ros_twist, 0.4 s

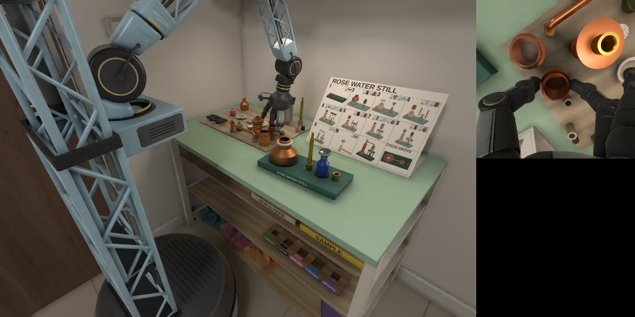R 647 -97 813, -12 14 -98, 64 77 3, 45, tips 0 -36 175, 30 113 166, 0 33 178, -30 113 166. Base. Camera -205 -707 1285, 60 61 -52, 68 -73 -5

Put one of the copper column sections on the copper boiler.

twist: {linear: {x: 0.000, y: 0.000, z: 0.060}, angular: {x: 0.00, y: 0.00, z: 0.00}}
gripper: {position: 0.030}
thumb: {thumb_x: 0.000, thumb_y: 0.000, thumb_z: 0.000}
index: {index_x: 0.000, index_y: -0.025, index_z: 0.014}
middle: {middle_x: 0.000, middle_y: 0.000, middle_z: 0.000}
ring: {ring_x: 0.000, ring_y: -0.025, ring_z: 0.014}
cmd_vel: {linear: {x: 0.000, y: 0.000}, angular: {z: 0.000}}
